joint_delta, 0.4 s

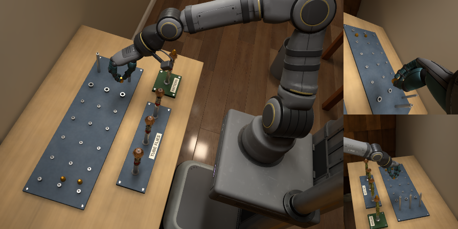R joints 75 30 74 112 -16 25 -25, 516 -22 148, 6 0 -100, 91 42 5, 3, tips 13 32 104, 20 48 106, 5 47 105. Torso joints 508. Base. Camera 345 479 802, 0 -55 -84, -95 -25 16

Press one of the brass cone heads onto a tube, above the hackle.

R992515957688529546493497t500504499i500498499m500499499 B500500500
